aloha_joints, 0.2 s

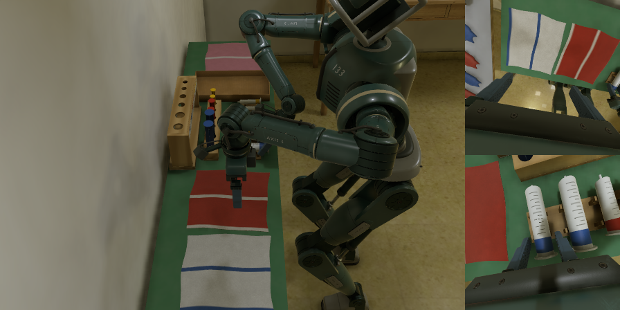R joints 93 11 -130 129 -140 78 -47, 331 -53 38, 49 1 -87, 1 -100 0, 45. L joints -20 120 26 108 118 -85 28, 394 367 301, 0 0 -100, 0 -100 0, 110. Torso joints 345. Base. Camera 346 1184 1195, 5 -72 -69, -100 -3 -4
[-0.348, 2.089, 0.460, 1.878, 2.052, -1.484, 0.494, 1.00, 1.615, 0.194, -2.260, 2.258, -2.441, 1.353, -0.813, 0.41, 0.345, 0.000, 0.000, 0.000]

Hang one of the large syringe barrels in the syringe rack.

[-0.348, 2.089, 0.460, 1.878, 2.052, -1.484, 0.494, 1.00, 1.619, 0.197, -2.259, 2.269, -2.439, 1.359, -0.809, 0.41, 0.345, 0.000, 0.000, 0.000]
